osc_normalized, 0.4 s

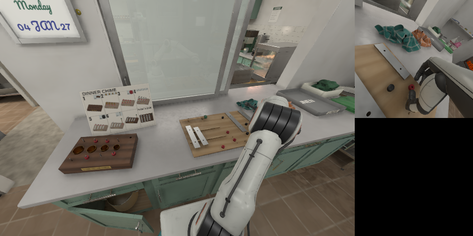R 530 -599 940, 1 -2 -100, 36 -93 3, 20, tips 24 38 154, 24 97 156, 9 62 106, -14 57 94, -31 56 85. Base. Camera 25 136 1563, 75 -16 -64, -21 -98 0

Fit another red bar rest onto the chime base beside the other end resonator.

[-0.004, -0.001, -0.085, 0.000, 0.000, 0.000, 0.79, -0.001, 0.011, 0.000, 0.000, -0.041, -0.001, 0.000, 0.000, 0.000, 0.000, 0.000, 0.000, 0.000, 0.000, 0.000, 0.000, 0.000, 0.000]
